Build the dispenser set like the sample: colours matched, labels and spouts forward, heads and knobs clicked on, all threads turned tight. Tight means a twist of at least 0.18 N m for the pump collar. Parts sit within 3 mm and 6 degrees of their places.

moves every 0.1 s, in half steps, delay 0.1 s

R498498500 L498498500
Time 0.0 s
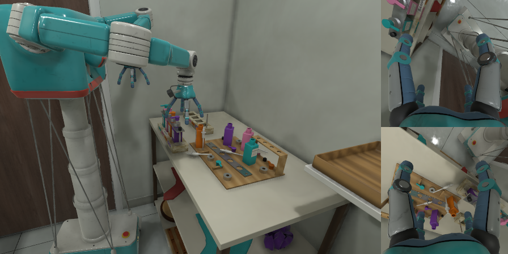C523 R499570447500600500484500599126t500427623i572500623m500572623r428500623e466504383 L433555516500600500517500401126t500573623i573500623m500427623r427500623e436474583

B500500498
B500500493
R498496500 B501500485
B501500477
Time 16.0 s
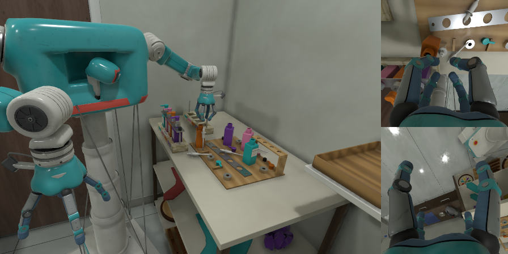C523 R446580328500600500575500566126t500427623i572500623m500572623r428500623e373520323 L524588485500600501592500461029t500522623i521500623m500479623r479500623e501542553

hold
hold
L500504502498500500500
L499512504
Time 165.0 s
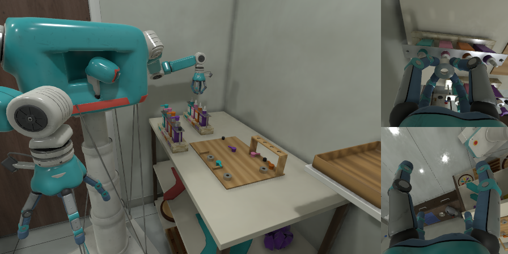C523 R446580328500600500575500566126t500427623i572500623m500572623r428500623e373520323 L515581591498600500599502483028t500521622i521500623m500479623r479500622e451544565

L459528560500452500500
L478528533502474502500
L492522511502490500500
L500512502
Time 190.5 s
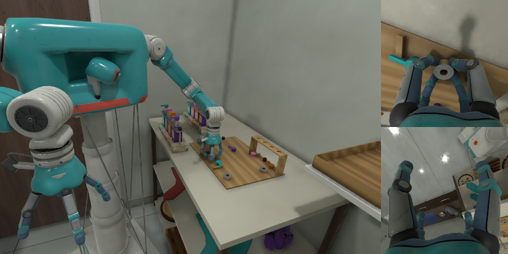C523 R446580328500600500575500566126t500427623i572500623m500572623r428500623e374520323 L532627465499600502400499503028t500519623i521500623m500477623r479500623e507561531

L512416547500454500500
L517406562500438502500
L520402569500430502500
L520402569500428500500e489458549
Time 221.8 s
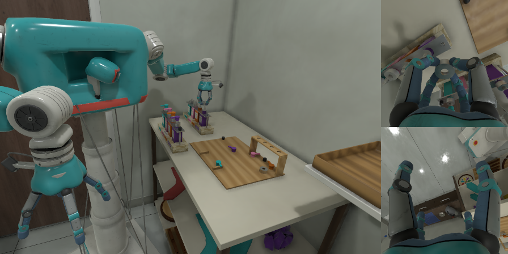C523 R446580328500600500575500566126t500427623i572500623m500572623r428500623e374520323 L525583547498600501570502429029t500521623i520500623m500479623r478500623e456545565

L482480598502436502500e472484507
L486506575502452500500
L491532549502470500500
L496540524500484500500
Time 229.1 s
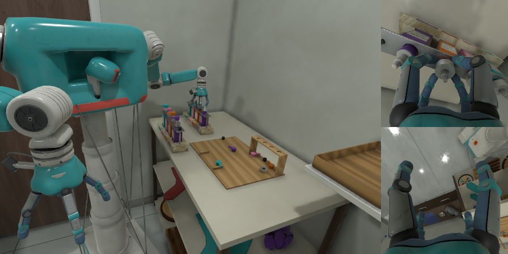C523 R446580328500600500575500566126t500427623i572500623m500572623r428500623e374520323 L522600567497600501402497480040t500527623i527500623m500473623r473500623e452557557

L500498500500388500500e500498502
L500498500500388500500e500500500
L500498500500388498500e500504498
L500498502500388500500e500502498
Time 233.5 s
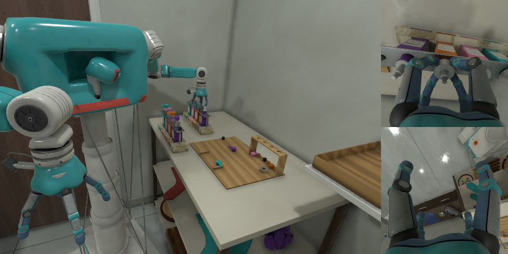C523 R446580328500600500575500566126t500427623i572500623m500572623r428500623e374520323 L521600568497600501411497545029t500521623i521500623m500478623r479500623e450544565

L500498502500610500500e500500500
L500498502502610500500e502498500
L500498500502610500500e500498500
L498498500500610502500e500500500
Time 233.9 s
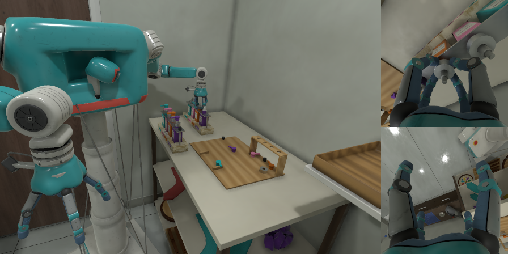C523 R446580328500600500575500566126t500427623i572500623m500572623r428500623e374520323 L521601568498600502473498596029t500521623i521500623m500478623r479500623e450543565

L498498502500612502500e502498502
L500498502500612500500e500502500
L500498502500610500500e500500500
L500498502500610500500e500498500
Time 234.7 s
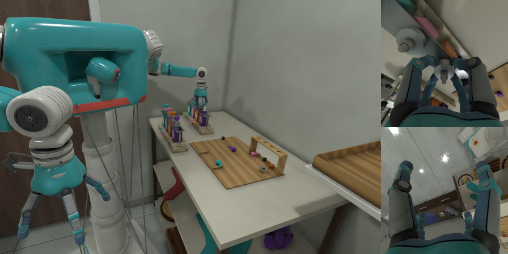C523 R446580328500600500575500566126t500427623i572500623m500572623r428500623e374520323 L521601568497600501595502531029t500521623i521500623m500478623r479500623e450539568

L500498502500504500500
L500498502
hold
Lt500491496i485500494m500514494r514500494
Lt500497499i495500499m500505499r505500499
L500498500500494500500t500501500i501500500m500499500r499500500
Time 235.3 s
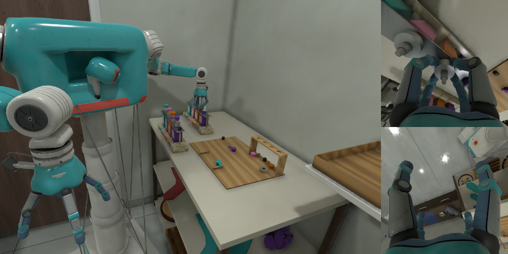C523 R446580328500600500575500566126t500427623i572500623m500572623r428500623e374520323 L521601568497600501596502529029t500521623i522500623m500478623r479500623e450539568

L500498500500472500500t500502500i502500500m500498500r498500500
L500498502500446500500t500503500i503500500m500497500r497500500
L498498502500422500500t500503500m500497500r497500500e499532484
L498498500500404500500
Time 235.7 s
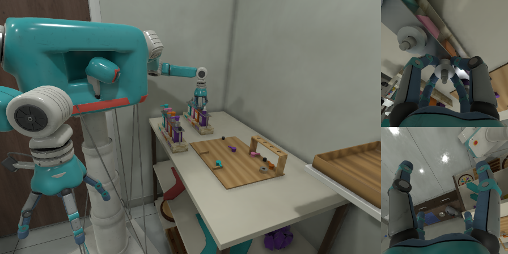C523 R446580328500600500575500566126t500427623i572500623m500572623r428500623e374520323 L521601568497600501583502555035t500524623i524500624m500476623r476500623e450543566

L500498500500396500500t500501500
L500498500500394500500e502540476
L500500500500396500500i502500500m500499500r499500500
L500498500500396500500
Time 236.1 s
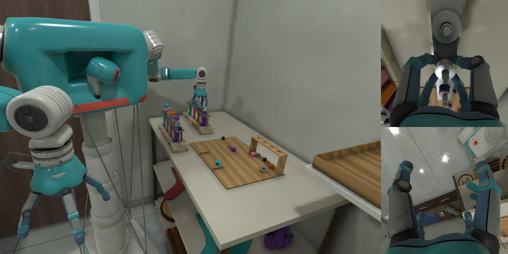C523 R446580328500600500575500566126t500427623i572500623m500572623r428500623e374520323 L521601568497600501520500598038t500526623i525500624m500474623r474500623e451551561

L500498500502394500500t500501500e508542469
L500498500502394500500i501500499e506528479
L500498500500396500500e503508496
L500498500500394500500e500500500
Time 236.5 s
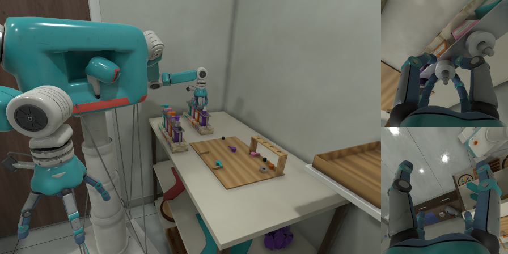C523 R446580328500600500575500566126t500427623i572500623m500572623r428500623e374520323 L521601567497600501444497583040t500527623i527500623m500473623r473500623e452557557

L500498500500394500500e500500500
L502498498500396500500e500498502
L502498498500396500500e500498502
L500496500500394500500e501504496
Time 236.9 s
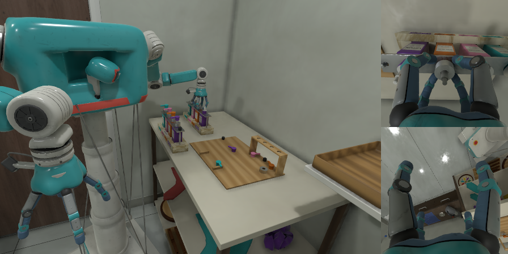C523 R446580328500600500575500566126t500427623i572500623m500572623r428500623e374520323 L521601567497600501402497518040t500527623i527500623m500473623r473500623e452556557

L500496500500394500500e501504496
L500498500500394498500e498502500
L500498500500394498500e498502500
L498498502500396500500e500502498
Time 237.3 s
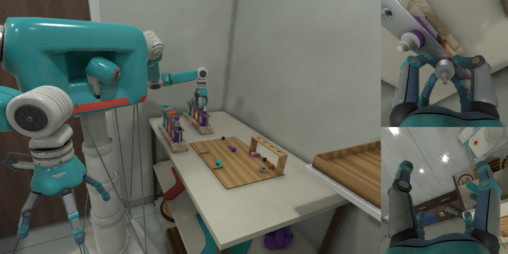C523 R446580328500600500575500566126t500427623i572500623m500572623r428500623e374520323 L521601567497600501419498441040t500527623i527500623m500473623r473500623e452557557

L500498502500396500500e500498502
L500500500500394500500e500496502
L500498500500394500500e500500500
L500498500500402500500e500500500
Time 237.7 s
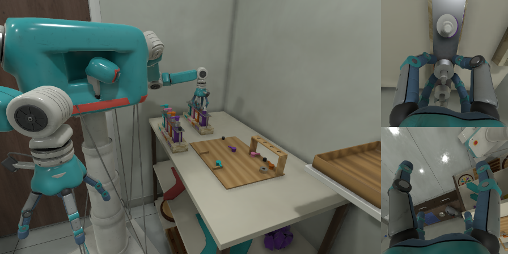C523 R446580328500600500575500566126t500427623i572500623m500572623r428500623e374520323 L521601567497600501485500401040t500527623i527500623m500473623r473500623e452557557

L500498500500440500500
L500498500500478500500
hold
hold
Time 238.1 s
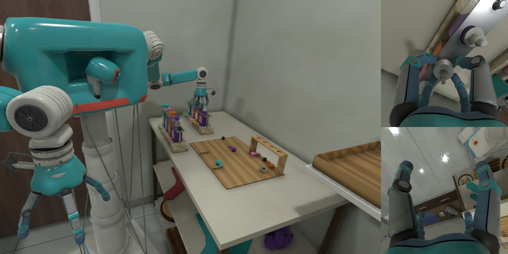C523 R446580328500600500575500566126t500427623i572500623m500572623r428500623e374520323 L522601567497600500523501403040t500527623i527500623m500473623r473500623e452557556

L500496502t500496500i497500500m500505500r505500500
L499496504500502500500t500495500i496500500m500506500
Li496500500r505500500
L500498502500506500500t500495500i496500500m500506499r506500499
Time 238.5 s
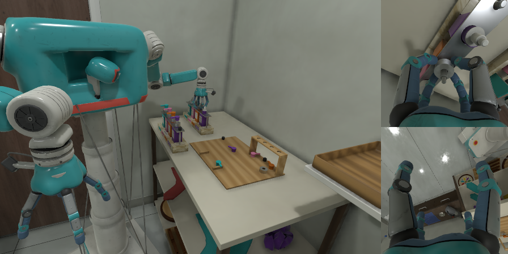C523 R446580328500600500575500566126t500427623i572500623m500572623r428500623e374520323 L521600568497600500522501402033t500523623i524500623m500477624r477500624e452557557

L500498502500528500500t500501500i496500500m500501499r501500500
L500498500500552500500t500499500i499500500m500503499r502500499
L500498500498574500500t500494497i493500497m500510496r509500496
L500498500498592500500t500489495i487500494m500516493r515500493
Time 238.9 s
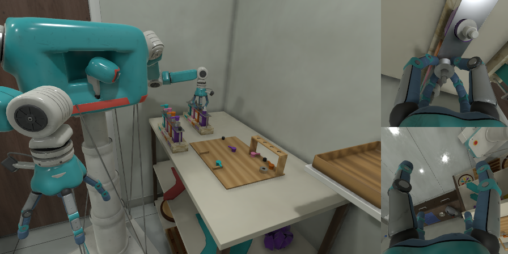C523 R446580328500600500575500566126t500427623i572500623m500572623r428500623e374520323 L522600568497600500486500401031t500522623i523500623m500478623r478500623e452553560

L500498500500600500500t500491496m500515494r514500494
L500498500500600500500
L500496500500600500500
L500498502500600500500e499474514
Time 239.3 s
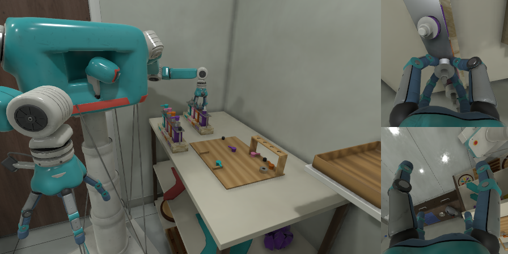C523 R446580328500600500575500566126t500427623i572500623m500572623r428500623e374520323 L521601568497600501422498437029t500521623i522500622m500479623r479500623e451544565

L500498502500602500500e501486508
L498496502500600500500e500496502
L500498502500600500500e500498500
L500498502500596500500e501506496
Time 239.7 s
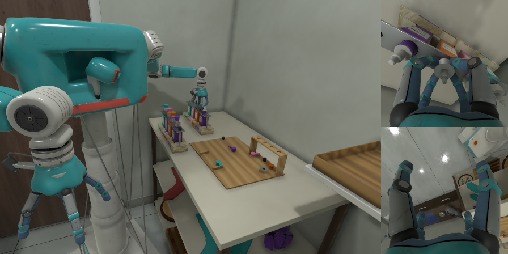C523 R446580328500600500575500566126t500427623i572500623m500572623r428500623e374520323 L521601568497600501400497509029t500521623i522500622m500479623r479500623e451543566

L498496502500572502500
L498498500500546502500t500491496m500515493e500498502
L500498502500534500500t500490496i486500494m500517492r515500494
L500498502500486500500
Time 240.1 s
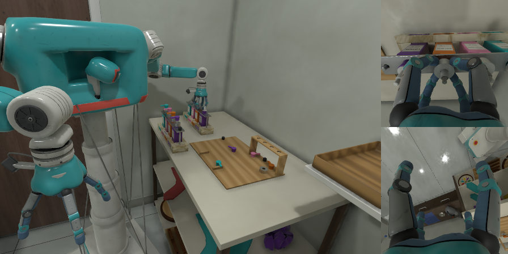C523 R446580328500600500575500566126t500427623i572500623m500572623r428500623e374520323 L521601568497600501412497548029t500522623i522500622m500479623r479500623e451543566

hold
hold
L498498500
hold
L498498500500512500500t500492497i489500496m501513494r512500495
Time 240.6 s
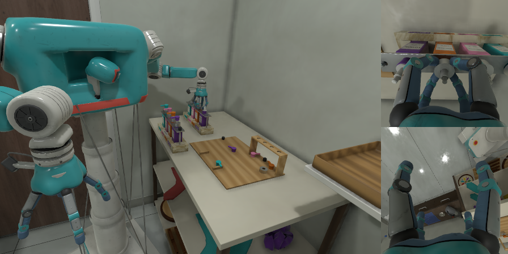C523 R446580328500600500575500566126t500427623i572500623m500572623r428500623e374520323 L521601568497600501407496537029t500521623i522500622m500479623r480500623e451544565

L500498500500536500500
L500498502500538500500t500491496i488500495m501515493r513500494e500494502
L500498502500520500500t500490496i486500494m501517493r515500494
Lt500488495i483500493m501518492r516500493
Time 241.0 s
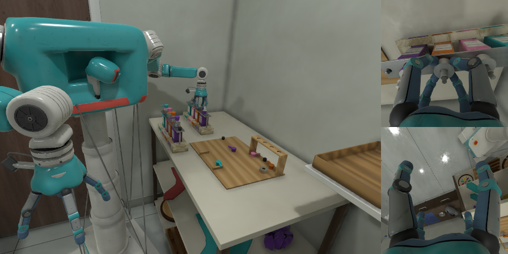C523 R446580328500600500576500566126t500427623i572500623m500572623r428500623e374520323 L522601568497600501416497554029t500522623i523500623m500479623r480500623e451542566

Lt500487494i481500491m501518491
Li482500492m501518491
Lt500493498i491500497m501509497r508500497
Lt500501500i500500501m500500501r501500500
Lt500502500i501500500m500498500r498500500
Lt500503500i502500500m500497500r497500500
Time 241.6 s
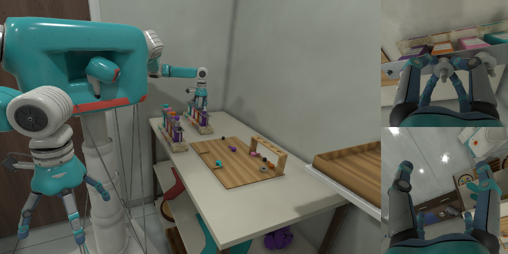C523 R446580328500600500575500566126t500427623i572500623m500572623r428500623e374520323 L522601568497600501417496555032t500524623i525500624m500478624r480500623e451542566

L498498500500502500500t500503499i503500499m500497499r496500499
Lt500505500i505500500m500493500r492500500
L500490500
L500476500i502500500
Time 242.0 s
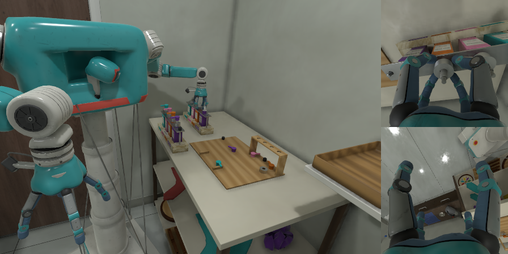C523 R446580328500600500575500566126t500427623i572500623m500572623r428500623e374520323 L521600568497600501417496556042t500528623i529500623m500473623r473500623e451542566

L500454498m500498500
L504432491
L517426475
L534438449
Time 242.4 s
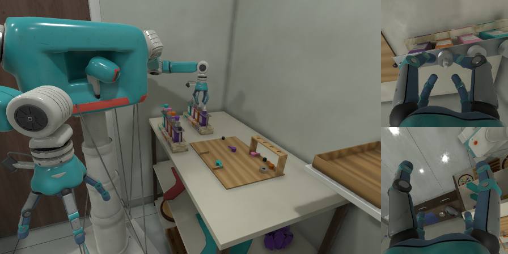C523 R446580328500600500575500566126t500427623i572500623m500572623r428500623e374520323 L523587566497600502417496556045t500529623i529500623m500471623r471500623e453537569

L545456429
L556474417
L559488409498500500500
L562494406
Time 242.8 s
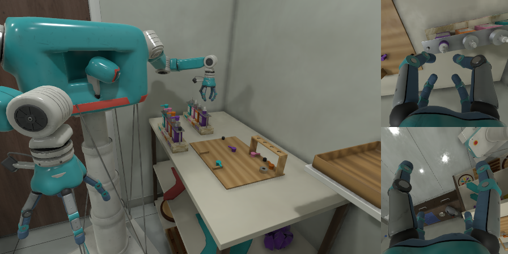C523 R446580328500600500575500566126t500427623i572500623m500572623r428500623e374520323 L535581548497600502417497556045t500529623i529500623m500471623r471500623e468538568

L561506410e586498483
L553526420e575498481
L545550433
L536572450
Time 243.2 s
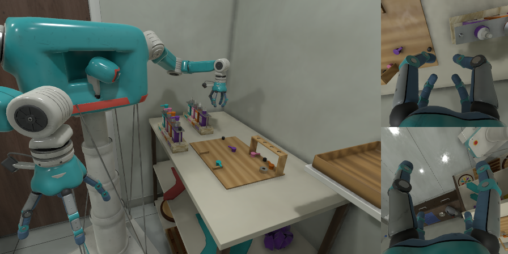C523 R446580328500600500576500566126t500427623i572500623m500572623r428500623e373520323 L547587530497600502417496556045t500529623i529500623m500471623r471500623e485539563

L528590458
L525600462498500498500
L523598465
L519588473
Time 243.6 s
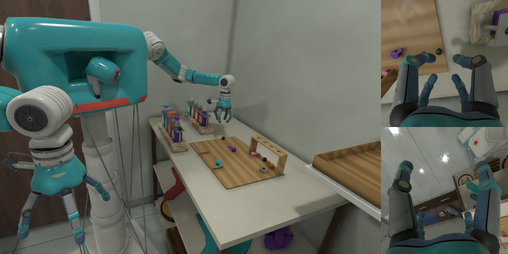C523 R446580328500600500575500566126t500427623i572500623m500572623r428500623e373520323 L553609522498600502417497556045t500529623i529500623m500471623r471500623e491549555

L511568482
L505544493
L500522498
L500506500500498500500
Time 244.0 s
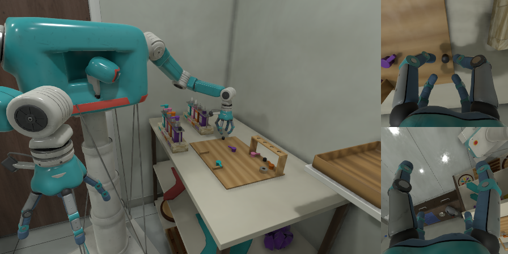C523 R446580328500600500575500566126t500427623i572500623m500572623r428500623e373520323 L555620519498600502417497556045t500529623i529500623m500471623r471500623e492554550

hold
hold
L499506504t500496500i496500500m500505500r504500500
L501518506t500495500i495500500r505500500
